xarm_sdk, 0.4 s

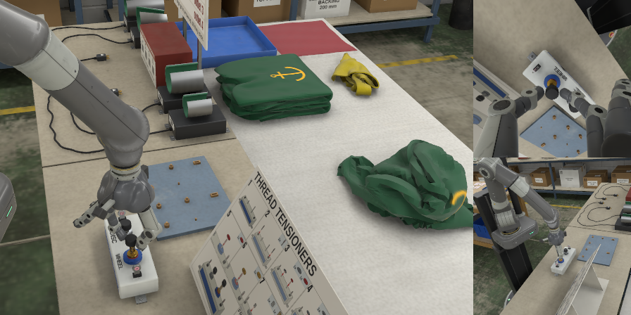R 407 115 984, 0 0 -100, -88 47 0, 29, tips 0 -27 176, 30 118 163, 0 25 178, -30 122 159. Base. Camera 604 -798 1872, 2 81 -59, 100 1 5
arm.set_servo_cartesian([407.2, 114.5, 984.4, -179.9, -0.1, -118.1])
arm.set_gripper_position(162)
arm.move_thumb(0.0, -27.5, 176.1)
arm.move_index(30.3, 118.3, 162.5)
arm.move_middle(0.0, 24.8, 177.8)
arm.move_ring(-30.3, 122.5, 159.0)
base.move(0.0, 0.0, 0.0)

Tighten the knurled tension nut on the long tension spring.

arm.set_servo_cartesian([407.3, 114.6, 984.3, -179.9, -0.1, -81.9])
arm.set_gripper_position(53)
arm.move_thumb(0.0, -24.2, 176.1)
arm.move_index(30.3, 124.6, 157.3)
arm.move_middle(0.0, 21.0, 177.4)
arm.move_ring(-30.3, 124.4, 157.0)
base.move(0.1, 0.0, 0.0)
